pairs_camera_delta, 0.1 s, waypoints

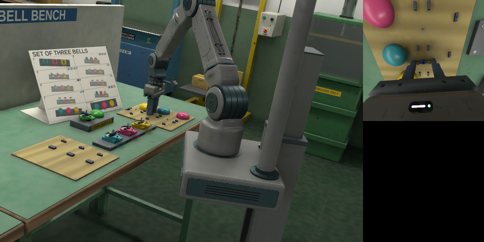R -128 -42 1847, -15 93 32, -39 24 -89, 41. Base. Camera 595, 15 -93 -32

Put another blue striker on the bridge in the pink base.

position x=+1 y=-6 z=-2 rotation rx=+0.0 ry=+0.5 rz=+0.2 grip=-9 | base forward=+0 left=+0 turn_left=+0.0
